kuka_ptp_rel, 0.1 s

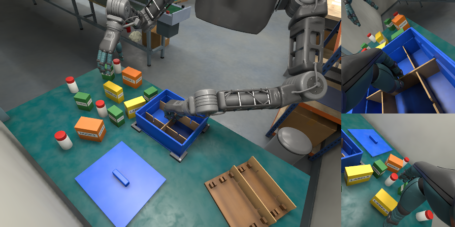R joints -9 38 12 132 40 -83 10, 438 -340 181, 0 0 -100, 99 15 1, 96, tips 15 -12 123, 21 106 124, 4 106 125, -13 107 122. L joints 47 26 -67 87 83 -59 -53, 471 -20 55, 1 -8 -100, 12 99 -8, 0, tips 15 -41 124, 25 -53 125, 7 -54 125, -10 -43 56. Torso joints 398. Base. Camera 922 167 630, -61 -27 -74, -48 87 8

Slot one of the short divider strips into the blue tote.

L: PTP_REL {A1 -0.03, A2 -0.12, A3 -0.02, A4 -0.17, A5 -0.01, A6 0.05, A7 -0.08}
